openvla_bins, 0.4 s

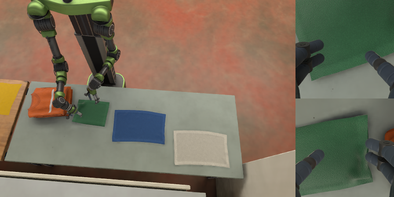R -617 142 1773, -2 43 90, -97 -23 9, 62, tips 0 -40 145, 12 38 146, -12 39 146. L -488 20 1856, -2 79 62, -80 -38 47, 62, tips 0 40 146, 12 -39 146, -12 -39 146. Base. Camera 2599, 2 -40 -91

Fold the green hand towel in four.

164 142 139 132 122 114 129 128 127 128 128 129 128 128 129 128 123 127 135 148 87 94 128 128 128 128 128 127 128 128 127 128 128 128 128
